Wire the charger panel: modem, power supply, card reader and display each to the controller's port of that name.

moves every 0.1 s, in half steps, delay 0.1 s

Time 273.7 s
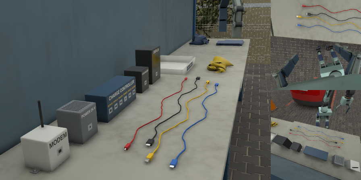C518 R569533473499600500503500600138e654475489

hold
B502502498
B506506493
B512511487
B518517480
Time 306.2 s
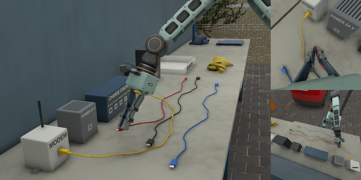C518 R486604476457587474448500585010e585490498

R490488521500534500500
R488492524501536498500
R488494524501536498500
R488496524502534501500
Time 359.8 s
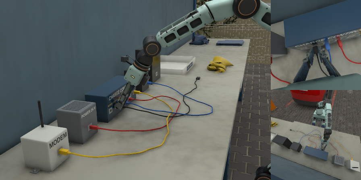C518 R480608536454587519538499593019e592513515

R482494509502500507500
R495498503499500504500
R502498501500500503500
R504498501
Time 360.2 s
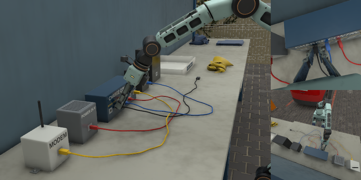C518 R480608536453586519538500593019e592512515

R504498501500500500500
hold
hold
R502500501501500498513
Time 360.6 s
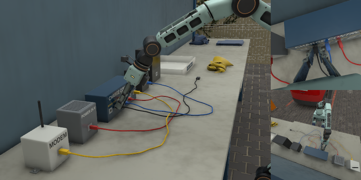C518 R480608536453586518537501593019e593511515

R499500502
hold
hold
hold
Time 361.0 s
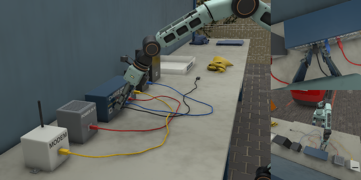C518 R480608536454587519537500593033e592512515

R501494498
R514474493
R531454494
R549446513500504500500
R566452537500506500500
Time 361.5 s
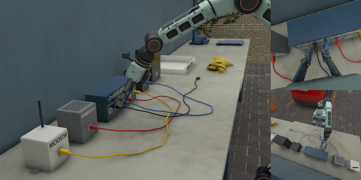C518 R483603536453586519537500593033e596507515

R571474562500508500500
R568494578500512500500
R567506585500518497500
R567506585500522497500
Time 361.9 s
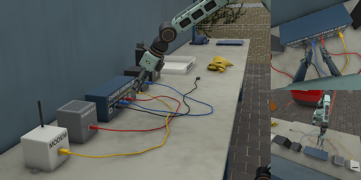C518 R498596548454586522543500590033e606495518

R567504582500526500500
R567504585500530500500
R567504585501532498500
R567504585501536498500
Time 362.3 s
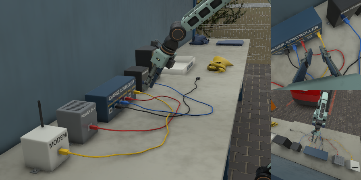C518 R513597567459586530560501580033e611490521

R568504583501538498500
R568504583500536497500
R569506586501536498500
R567504588500538500500
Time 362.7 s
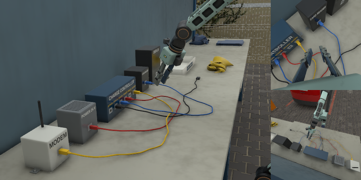C518 R528598585469587539579500561033e612489521

R566504584500538500500
R569506586501538498500
R567506582501536498500
R567504582501536498500
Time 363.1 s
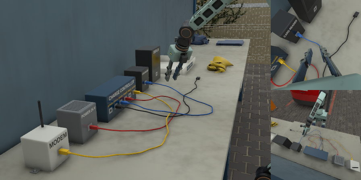C518 R541599602480587546592501539033e610490524

R568504583500538500500e479520519
R569504586500538500500
R567504585501536498500
R570504585501536498500
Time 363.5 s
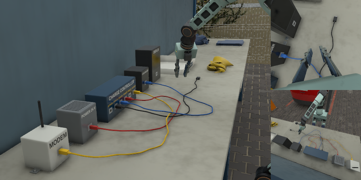C518 R558601623495587549600501508033e606494529

R568506583500532500500
R568504583500528500500
R567504582500526500500
R567506582503522500500
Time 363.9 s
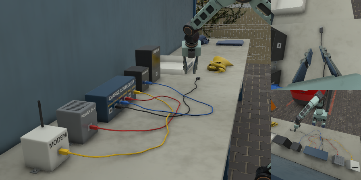C518 R571602640507587549599500486033e603499539

R567506582503516500500
R560504574500512500500
R548502558500508500500
R533502541500504500500
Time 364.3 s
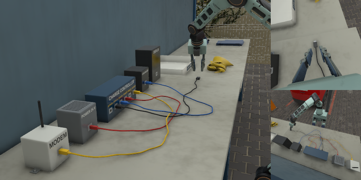C518 R588603660515587547595500470033e603503552

R516500521502502501500
hold
hold
hold
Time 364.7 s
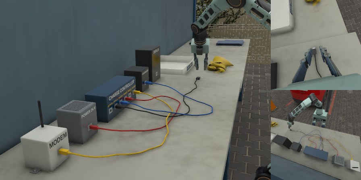C518 R592603665516587547595500468033e604504557

hold
R492514504500504500500
R484530507500508500500
R481548507500510497500
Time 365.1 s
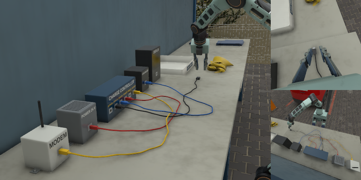C518 R592604666516587547594501467033e604505557

R485554506501510498500
R489548504
R497534500
R500524500499500502500
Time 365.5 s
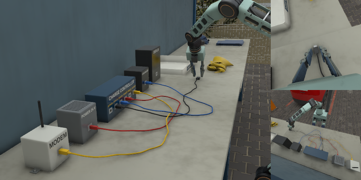C518 R588614667520586546592500461033e598515560

R500520500
hold
hold
R501508498498500499490
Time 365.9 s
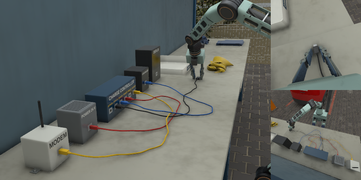C518 R588618667519587546592500461032e597516561

R503508500498500499490
R503508500500500500490
R504508498498500499474
hold
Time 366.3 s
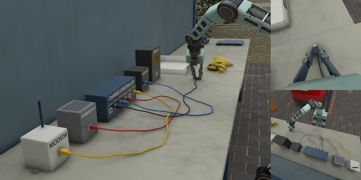C518 R587618667519586547592501461022e597516561

hold
hold
hold
R504504498
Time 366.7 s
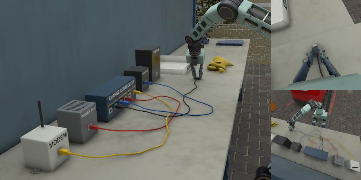C518 R588618667519587546592501461020e597516561

R503492500498498499500
R501476498498494499500
R494464500500482500500
R489466501500472500500
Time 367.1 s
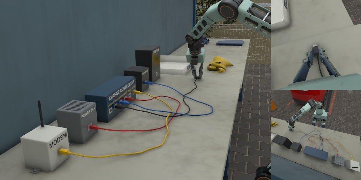C518 R588617667519587546593500462019e599514560

R486468504500468500500
R485468503500466500500
R482470503500464500500
R478474505499464502500
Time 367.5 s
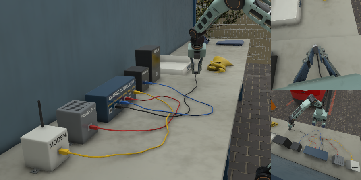C518 R585608668507587550599500485019e605505560

R475478505499466502500
R472478505500464500500
R469482506500464500500
R468488507499466502500
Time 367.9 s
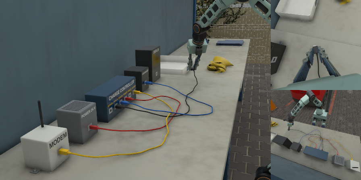C518 R580603668494587550599500513019e614499564

R466492506499466502500
R466494506499464502500
R464496506500464503500
R466500506500466503500
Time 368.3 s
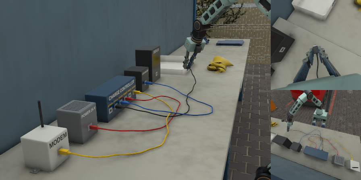C518 R572601670481587546592500539019e622497571

R466502506500464500500
R466502506500464500500
R466500506499466502500
R465500504499464502500
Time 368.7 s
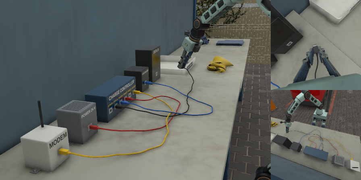C518 R566601671471587540580500559019e628499579

R464500506500464503500
R466502506502466501500
R466502506500466500500
R466500506499466502500
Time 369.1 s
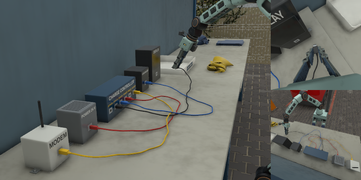C518 R557601672460587530559500581019e633505587

R468502507500470503500
R472500505502478501500
R483500501500488500500
R494500500
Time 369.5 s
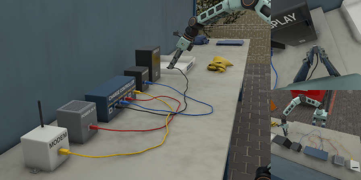C518 R550601673454587520540500592019e633513594

R500500500502500501500
hold
hold
hold
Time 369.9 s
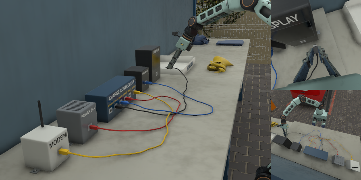C518 R549601673454586519538500592019e633513595

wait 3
R489502485
R478506471
R468508460
R467510459
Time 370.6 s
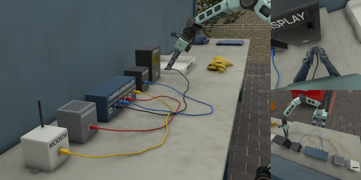C518 R546602669454586519538500592019e632512593

R467516467500498500500
R470520477
R474522491
R480522499
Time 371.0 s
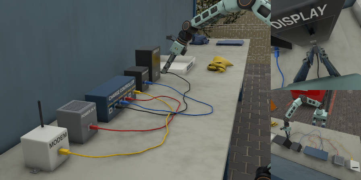C518 R539606663453586519537500593019e628512591

hold
R497504500
R500498500
hold
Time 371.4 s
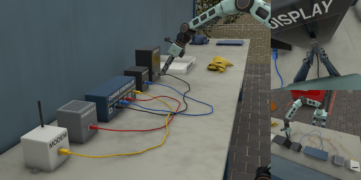C518 R537608663453586519538500593019e626515591

hold
R495500503
R488500505
R485500506
R484498507
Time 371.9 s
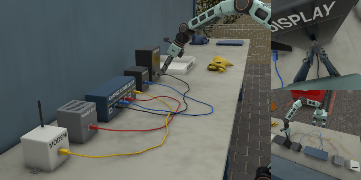C518 R535608664453586519537500593019e625516591

R484498507502500501500
R481498507502502504500
R475498511503502505500
R471496512505500507500
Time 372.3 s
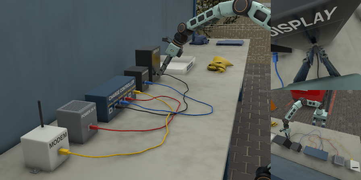C518 R534608664454587519538500593019e623518592

R467494514505500509500
R463494516
R466492516505502509500
hold
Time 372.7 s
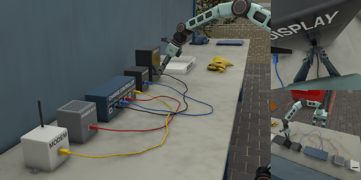C518 R533608665454587518537501593019e622520592

R482496509505502507500
R495498503503502503500
R500498500502502501500
R504500498
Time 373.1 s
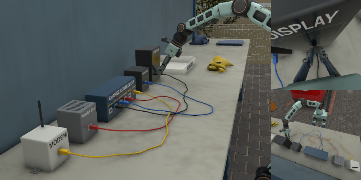C518 R533608665453587519537500593019e622519592

R504500498500500500500
hold
hold
R501500498500500500513
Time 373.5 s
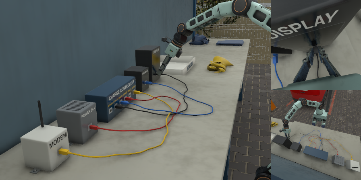C518 R533608665453586519538500593019e623519592

R500500500
R499500502
hold
R498500499
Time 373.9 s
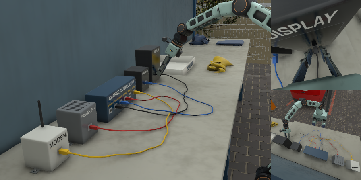C518 R533608665453586519538500593033e623519592

R501494498
R512476495
R527454489
R544432482
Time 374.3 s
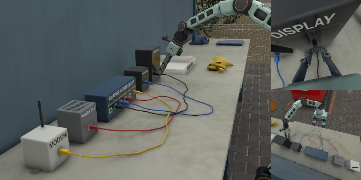C518 R535605664453586519538500593033e624517591

R556424477
R564424473
R570428473
R568432471
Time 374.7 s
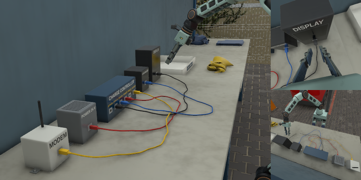C518 R546590659453586520538500593033e634501585

R564438473
R551454480
R533470486
R516486493
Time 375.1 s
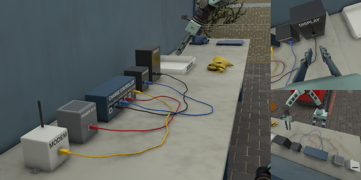C518 R560576654453586520538500593033e645489577

hold
hold
hold
hold
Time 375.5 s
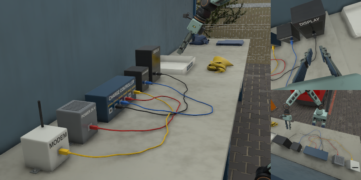C518 R561575653453586519538500593033e646487575

hold
hold
hold
hold
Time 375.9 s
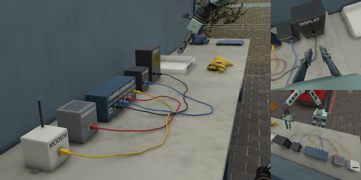C518 R561575653453586519538500593033e646487575

hold
hold
hold
hold
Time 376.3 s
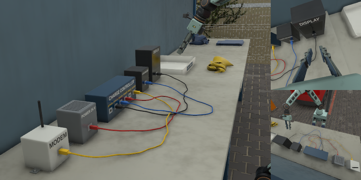C518 R561575653453586519538500593033e646487575

done
